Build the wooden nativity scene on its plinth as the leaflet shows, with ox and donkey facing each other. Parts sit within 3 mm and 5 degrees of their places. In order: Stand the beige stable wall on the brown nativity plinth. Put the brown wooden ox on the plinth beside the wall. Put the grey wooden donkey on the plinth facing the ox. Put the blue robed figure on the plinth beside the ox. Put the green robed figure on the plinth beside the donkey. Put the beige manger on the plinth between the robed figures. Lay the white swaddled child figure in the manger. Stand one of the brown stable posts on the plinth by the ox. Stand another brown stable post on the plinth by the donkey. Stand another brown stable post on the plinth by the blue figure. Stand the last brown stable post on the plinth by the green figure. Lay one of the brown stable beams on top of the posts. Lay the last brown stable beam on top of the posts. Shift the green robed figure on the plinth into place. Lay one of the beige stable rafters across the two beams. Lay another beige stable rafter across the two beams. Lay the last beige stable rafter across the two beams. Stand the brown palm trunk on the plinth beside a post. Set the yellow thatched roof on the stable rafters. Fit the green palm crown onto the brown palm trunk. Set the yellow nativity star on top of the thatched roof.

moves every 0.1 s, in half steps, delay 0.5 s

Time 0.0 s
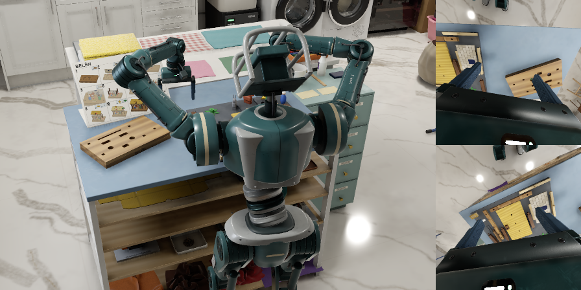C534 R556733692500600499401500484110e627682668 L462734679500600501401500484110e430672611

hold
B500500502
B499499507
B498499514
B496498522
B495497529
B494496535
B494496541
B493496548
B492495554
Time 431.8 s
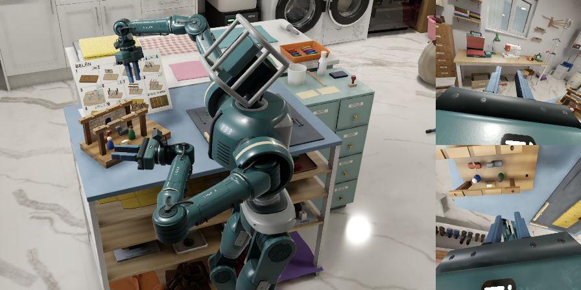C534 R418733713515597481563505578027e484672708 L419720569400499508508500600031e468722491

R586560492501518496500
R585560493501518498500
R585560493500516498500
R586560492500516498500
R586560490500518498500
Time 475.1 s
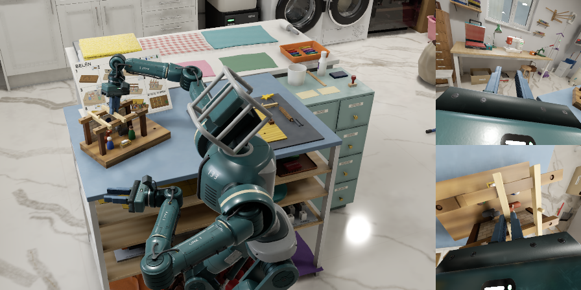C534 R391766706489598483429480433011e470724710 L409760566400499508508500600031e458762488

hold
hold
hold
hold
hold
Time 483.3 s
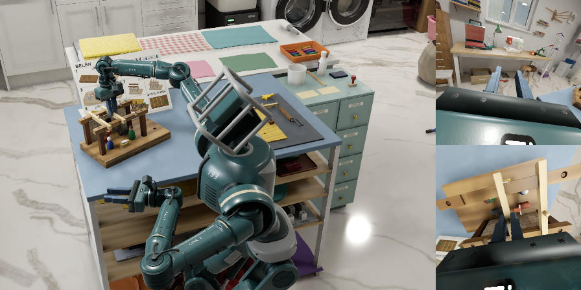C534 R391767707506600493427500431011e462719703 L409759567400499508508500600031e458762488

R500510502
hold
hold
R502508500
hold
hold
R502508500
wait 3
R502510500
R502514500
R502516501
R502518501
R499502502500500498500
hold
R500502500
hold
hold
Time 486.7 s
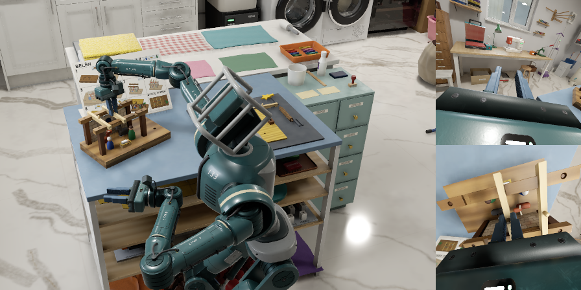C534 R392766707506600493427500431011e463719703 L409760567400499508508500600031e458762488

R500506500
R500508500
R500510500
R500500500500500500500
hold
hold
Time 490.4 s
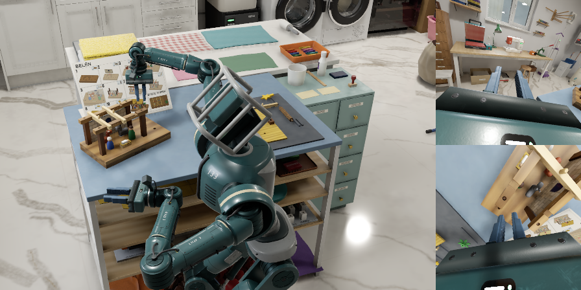C534 R421760725500600494400499498016e494721714 L409760567400499508508500600031e458762488

R590542553501556498500
R590540551501556498500
R587538550503554497500
R585538546503552497500
R571532539501544498500
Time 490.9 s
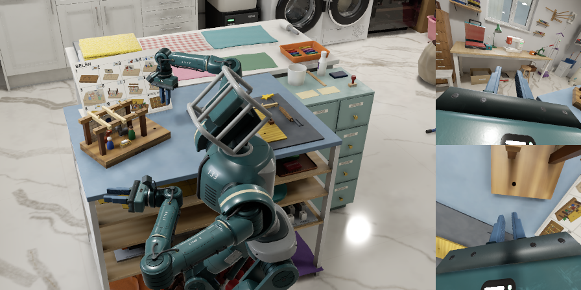C534 R445772740498600497414500551016e515719712 L409760567400499508508500600031e458762488

R550522528500530498500
R528512516500518498500
hold
hold
hold
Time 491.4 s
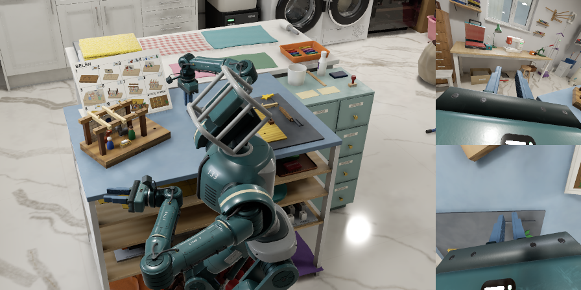C534 R469783753499600500452500587016e529719708 L409760567400499508508500600031e458762488

hold
hold
B494499500
B485498500
B474496500
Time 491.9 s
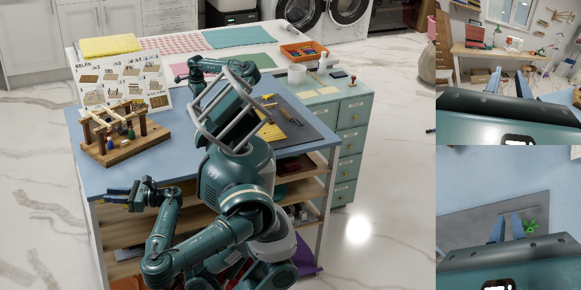C534 R476786758500600499466501594016e531719707 L409760567400499508508500600031e458762488

B463494499
B454493499
B447492500
B442491500
B438491499
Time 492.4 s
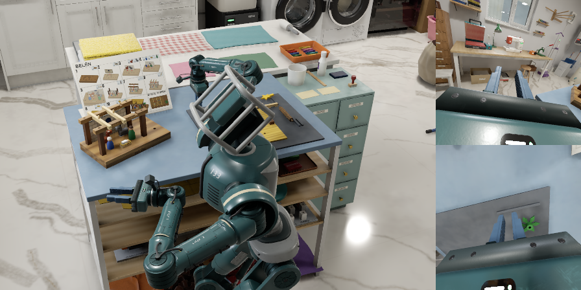C534 R482786759501600500466501594016e536719709 L414760569400500508508500600031e463762490

B436490499
R502500500 B435490500
B437490500
B440491499
B445492499
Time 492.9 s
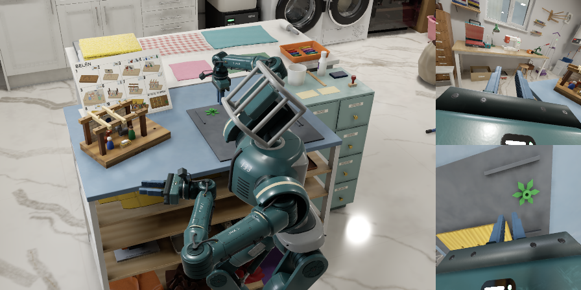C534 R511786770501600500466501594016e565719719 L442760579400499508508500600031e491762500

B452493499
B460494500
B469495500
B480497500
B491499500
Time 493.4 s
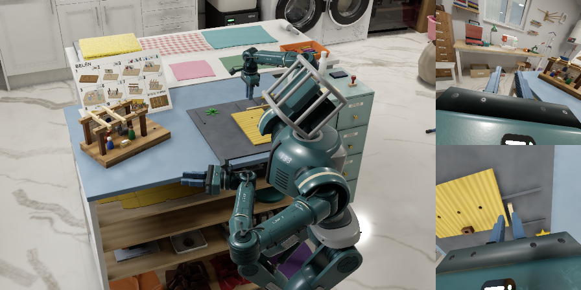C534 R541786780500600499466501594016e592719728 L472759589400499509509500600031e518762509

hold
hold
hold
hold
R498506500500500500504
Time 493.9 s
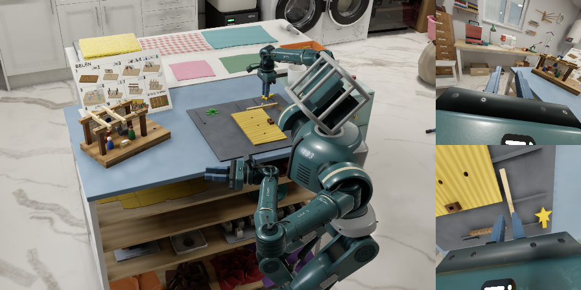C534 R558786786500600499466501594016e612719735 L490759595400499509509500600031e538762516

R494512501
R491522504500498500500
R489526505
R489524505
R493516504
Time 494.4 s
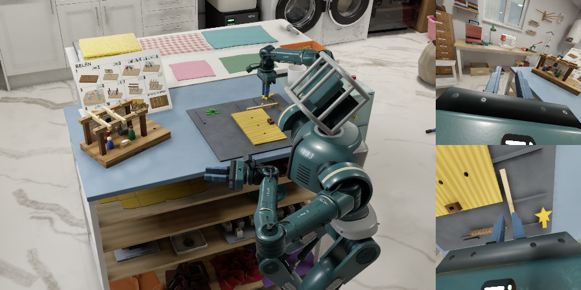C534 R558787786500600500466501594017e611719735 L489760595400499509509500600031e537762516

hold
R500502500500498502500
hold
hold
hold
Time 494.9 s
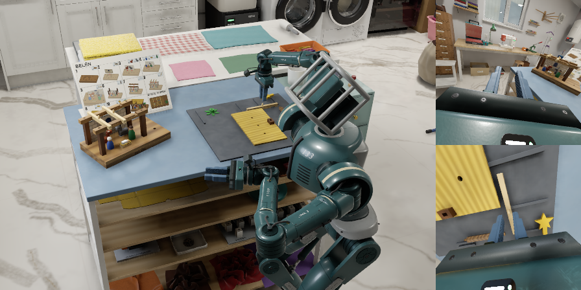C534 R555792787500600499466501594020e610721737 L489760595400499509509500600031e538762516

hold
hold
R498498499
hold
hold
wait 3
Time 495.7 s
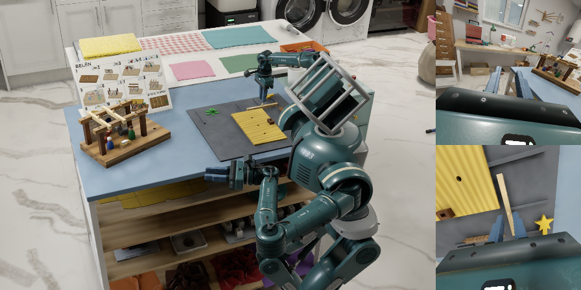C534 R555793787500600500465500594020e610722737 L489760595400499509509500600031e538762516

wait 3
R502508500500502500496
R502516501
R502522501502500500500
R502524500
R500520500
R500512500
R500506500
hold
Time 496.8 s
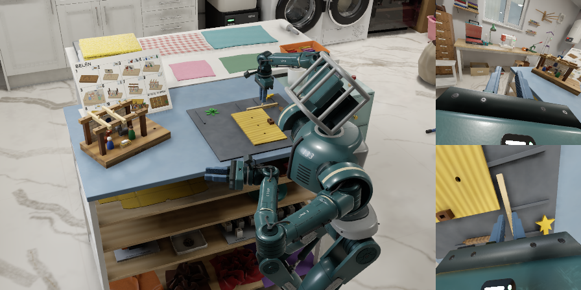C534 R555794786500600500466500594016e610722737 L489760595400499509509500600031e538762516

hold
hold
R500502500
R500506502
R500510500500500498500
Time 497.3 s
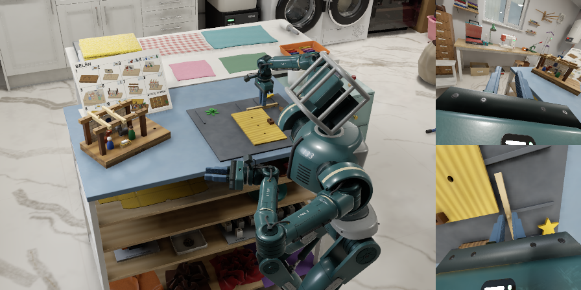C534 R555799786500600500465500594016e609723738 L489760595400499509509500600031e538762516

R500510500
R500510500
R500510500
R500512500
R500512500
R500510500
R500508500
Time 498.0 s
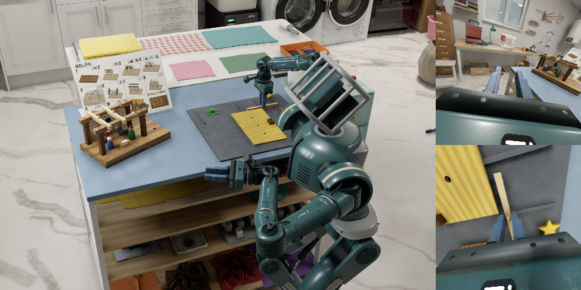C534 R555800787501600500465500594016e609724738 L489760595400499509509500600031e538762516

R500500500
hold
hold
hold
hold
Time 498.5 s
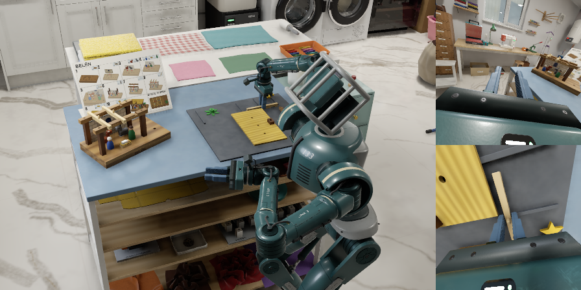C534 R555803787501600500465500594016e608724739 L489760595400499509509500600031e538762516

hold
R500500500500500500484
hold
hold
hold
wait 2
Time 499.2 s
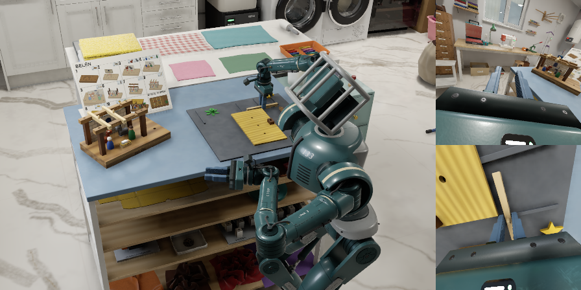C534 R555803787501600500465500594016e608724739 L489760595400499509509500600031e538762516

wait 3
R500502500
hold
hold
R500492500
R500482500
R500466500
R500454500
R490448494498508500500
R476446485498516500500
R455450474500528500500
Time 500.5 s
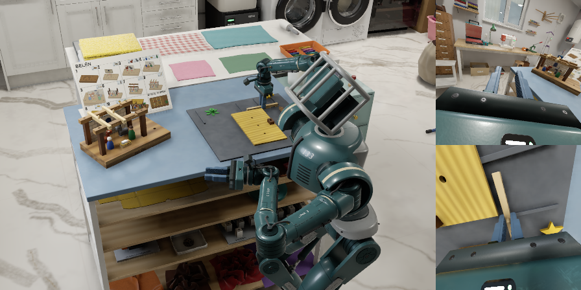C534 R555802787501600500465500594011e608724739 L489760595400499509509500600031e538762516

R436452464500538500500
R426454458500544500500
R424454454500546500500
R424454454498546500500
R424454456498548500500
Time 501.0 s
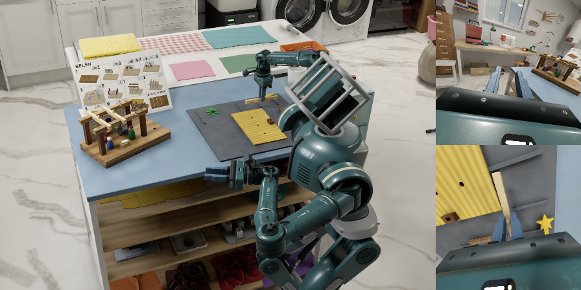C534 R552789784500600500474500596011e607718736 L489760595400499509509500600031e538762516

R424454456500548500500
R424454454500548500500
R422454455500548502500
R422454456500546502500
R426456458500544500500
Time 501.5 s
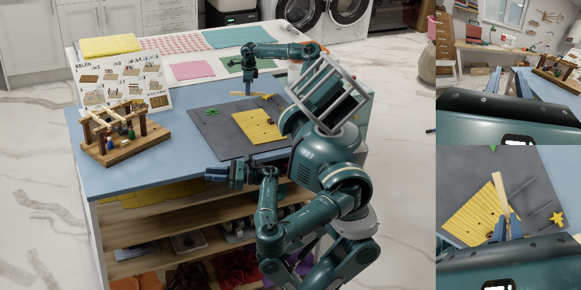C534 R534777774501600499511500599011e597711735 L489760595400499509509500600031e538762516

R433460460498542500500
R450470471499532502500e461494493
R467480481500520502500e479508505
R484490491500510500500e491508506
Re497504503
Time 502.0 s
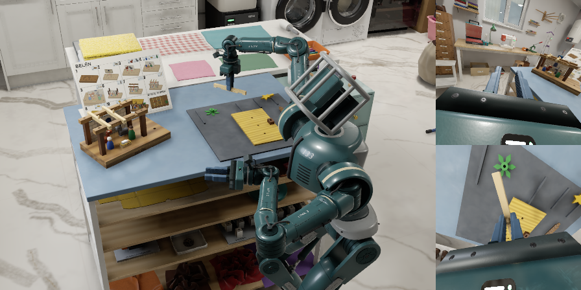C534 R512764761501600499554500584011e581704732 L489760595400499509509500600031e537762516

hold
hold
hold
B505501500
B514502500
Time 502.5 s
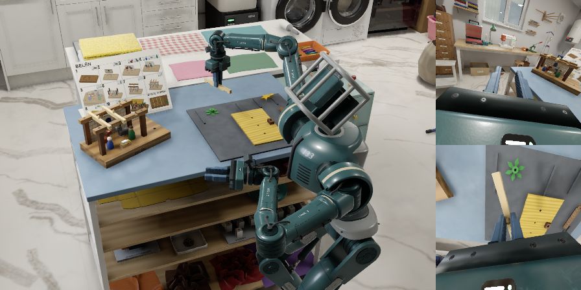C534 R500757754500600499574500568011e571702730 L489759595400499509509500600031e538762516

B524503500
B533505500
B541506499
B549507499
B556508500
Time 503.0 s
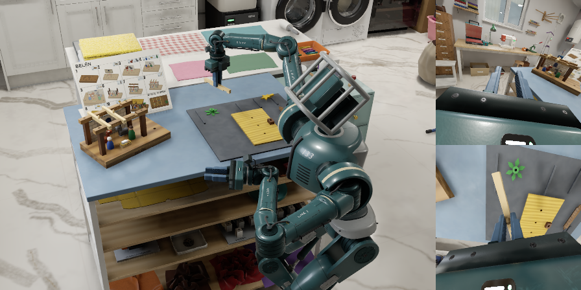C534 R499757754500600499574501568011e571702730 L488759595400499509509500600031e537762516

B560509500
B563510499
B566510499
B567510500
B566510500
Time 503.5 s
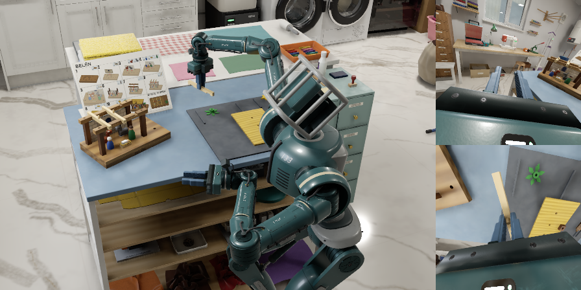C534 R479757747500600499574501568011e552702724 L467759588400499509509500600031e518762510

B564510499
B560509499
B555508500
B549507500
B542506500
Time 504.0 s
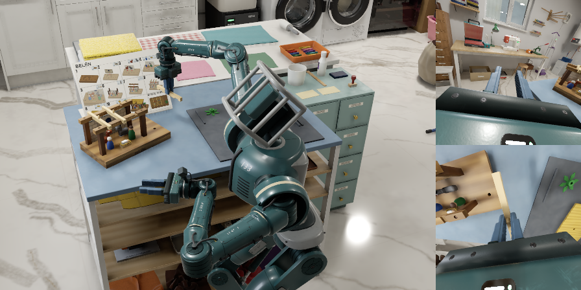C534 R441757734501600499574500568011e512702710 L429760575400500509509500600031e477762496

B534505500
B525504500
B516502499
hold
hold
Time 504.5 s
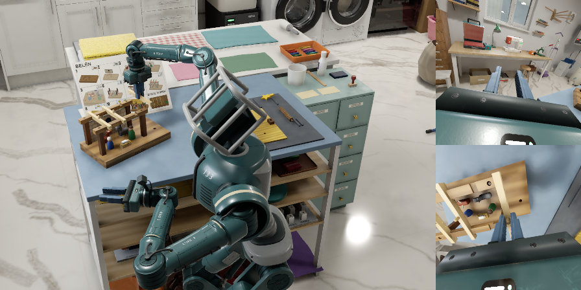C534 R415757726501600499574500567011e488702702 L403760567400500509509500600031e453762488

hold
hold
hold
hold
hold
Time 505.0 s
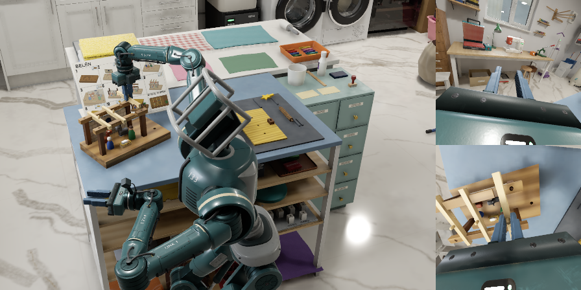C534 R406757723501600499574500567011e477702698 L393760564400500509509500600031e442762484

R497502497495500505500
R494502493489500513500
R493504487482498521500
R490506484477498526500
R490510484475498526500
R491512488478498521500
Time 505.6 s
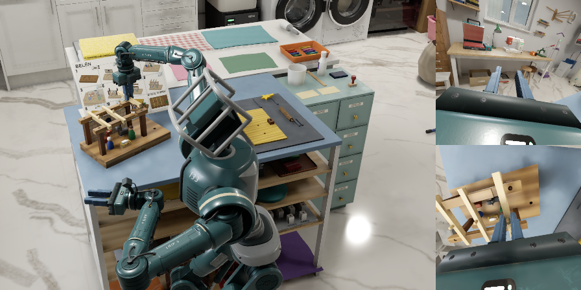C534 R406757723500600498574501567011e477703699 L394760564400499509509500600031e442762484

R494514491487500513500
R497514495495500505500
R500512498
R500510502
hold
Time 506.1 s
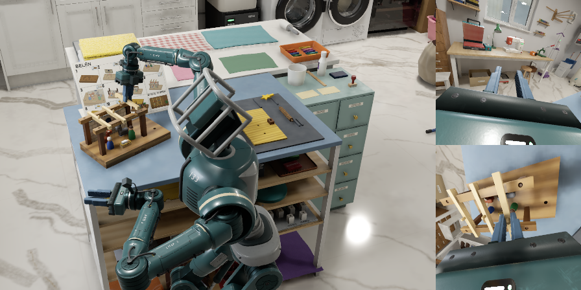C534 R404759719482597482571526566011e485709704 L394760564400499509509500600031e442762484

hold
hold
hold
hold
hold
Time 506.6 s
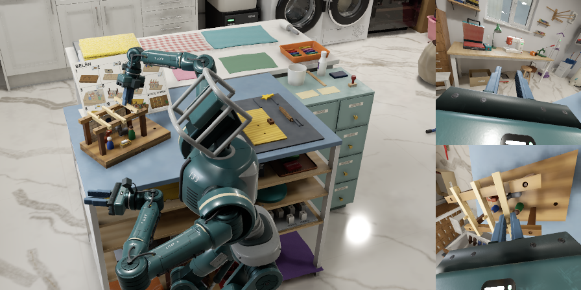C534 R403762718476594476569534564011e487713707 L394760564400499509509500600031e442762484

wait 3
R502502500
hold
R502502500500500502500
R500504500
R500508500
R500512502
R500512502
R500508500
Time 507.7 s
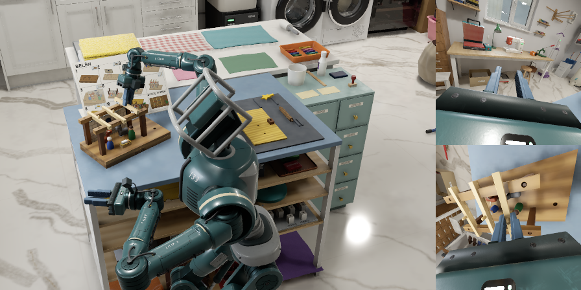C534 R403762718476594476569534564011e488713707 L394760564400499509509500600031e442762484

R502506500
R502504501
R503502503
R503502503501500498500
R502502501505500495500
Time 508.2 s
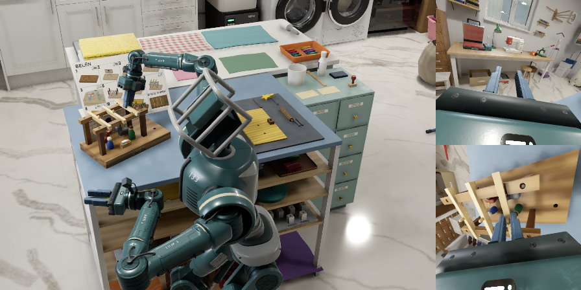C534 R403765719475594476568535564011e488714707 L394760564400499509509500600031e442762484

R500502502512500489500
R500502500517500484500
R500504498518500479500
R498504499520500479500
R498504500518500481500
